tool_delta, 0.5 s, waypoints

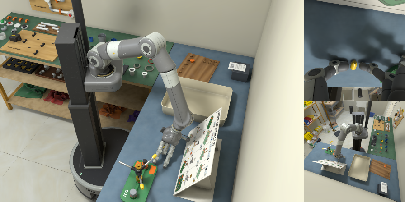R 57 1407 1027, -36 93 2, -20 -6 -98, 25, tips 0 -26 157, 30 125 157, 0 23 160, -30 124 157. Base. Camera 1413, 0 71 70, 100 0 0

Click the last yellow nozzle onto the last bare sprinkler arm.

R500501502500500500486t500505501i500500500m500491500r500500501 B500500500
